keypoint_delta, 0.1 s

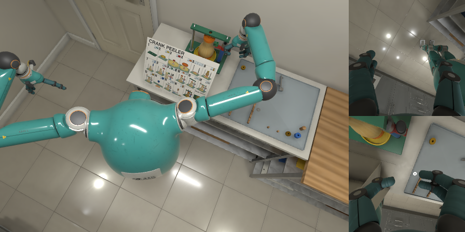R 329 894 631, -1 100 0, 100 1 -7, 45, tips 0 -32 130, 12 30 131, -12 30 131. L -620 855 409, 0 100 0, 100 0 9, 126, tips 0 75 145, 12 -74 147, -12 -74 147. Base. Camera 1131, 0 95 30, 100 0 0

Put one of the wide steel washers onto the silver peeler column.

R518516479499499511496501490t500500500i500501500m500501500
